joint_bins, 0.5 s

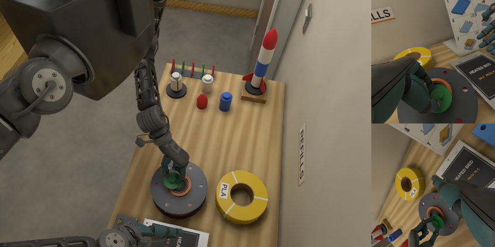R joints 36 94 -86 125 134 -22 47, 293 -245 232, -8 98 -20, 46 -14 -88, 30, tips 55 104 75, 26 143 97, 4 154 102, -18 145 97. L joints -22 5 -56 109 -41 -56 76, 243 -121 109, 4 -41 -91, -99 -10 0, 11, tips 15 -28 124, 15 -64 125, 6 -44 63, -10 -43 56. Torso joints 745. Base. Camera 441 -443 1026, -23 49 -84, 90 43 0

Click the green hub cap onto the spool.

128 128 128 128 128 128 128 78 128 128 128 128 128 128 128 128 128 128 128 128 134 125 131 125 132 125 129 0 128 128 128 128 128 128 128 128 128 128 128 128 128 128 128 128
